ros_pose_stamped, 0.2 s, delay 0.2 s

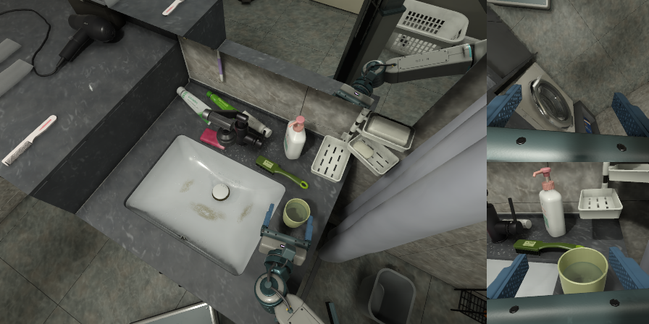R 399 -569 128, 80 -54 -27, -56 -83 0, 98. L 450 378 384, 0 0 -100, 0 100 0, 110. Camera 257 -412 824, 43 -10 -90, -26 -96 -2
right_pose: {position: {x: 0.3987, y: -0.5691, z: 0.1280}, orientation: {x: 0.763, y: -0.232, z: 0.577, w: 0.176}}
right_gripper: {position: 0.0979}
left_pose: {position: {x: 0.4501, y: 0.3775, z: 0.3844}, orientation: {x: 0.000, y: -1.000, z: 0.000, w: 0.001}}
left_gripper: {position: 0.1100}

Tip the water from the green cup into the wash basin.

right_pose: {position: {x: 0.3764, y: -0.5766, z: 0.1252}, orientation: {x: 0.761, y: -0.243, z: 0.574, w: 0.180}}
left_pose: {position: {x: 0.4504, y: 0.3779, z: 0.3842}, orientation: {x: 0.000, y: -1.000, z: 0.000, w: 0.000}}
